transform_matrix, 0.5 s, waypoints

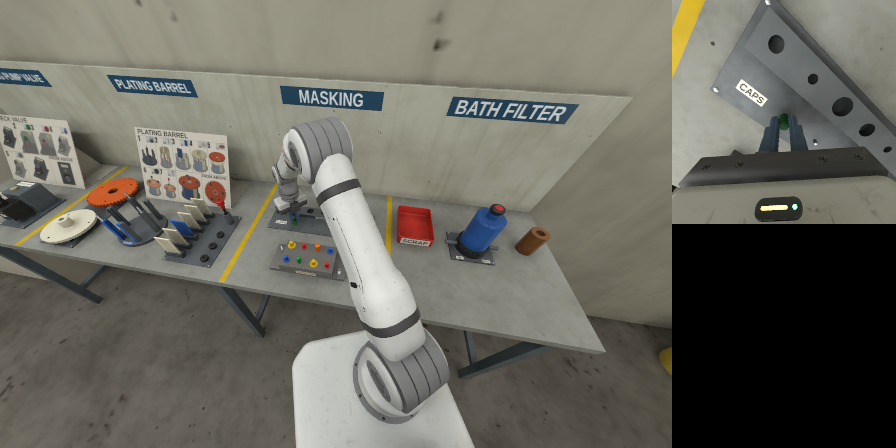R 638 183 34, -1 0 -100, 40 -92 0, 13. Camera 1 135 694, 66 -13 -74, -19 -98 0
matrix: 0.916 0.401 -0.005 0.638 0.401 -0.916 0.000 0.183 -0.005 -0.002 -1.000 0.034; gripper: 0.013

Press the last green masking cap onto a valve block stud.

matrix: 0.886 0.464 -0.006 0.631 0.464 -0.886 -0.001 0.187 -0.006 -0.002 -1.000 0.062; gripper: 0.000
